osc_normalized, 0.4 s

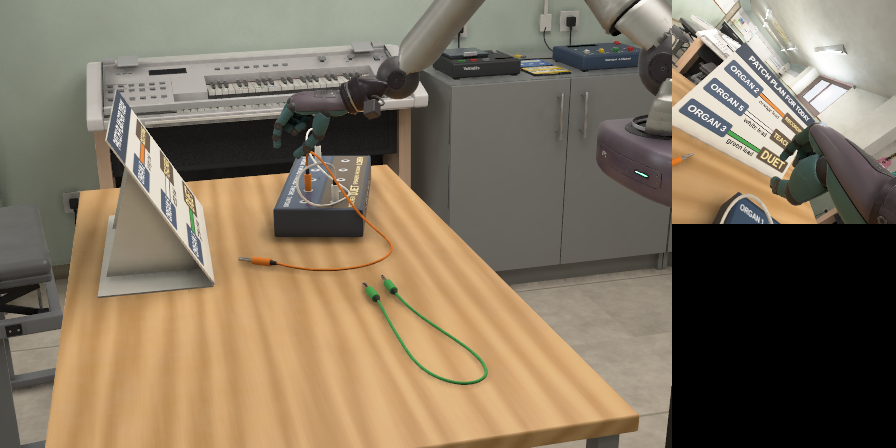R 624 -337 184, 44 -27 -86, 86 -17 49, 14, tips 15 26 125, 15 67 126, 6 43 74, -10 41 66, -21 39 59. Base. Camera 872 1288 615, -19 -92 -34, -98 21 -3

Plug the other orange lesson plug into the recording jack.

[0.173, 0.241, -0.143, -0.446, 0.152, 0.510, 0.70, 0.000, 0.000, 0.000, 0.000, 0.000, 0.000, 0.000, 0.000, 0.000, 0.000, 0.000, 0.000, 0.000, 0.000, 0.000, 0.000, 0.000, 0.000]
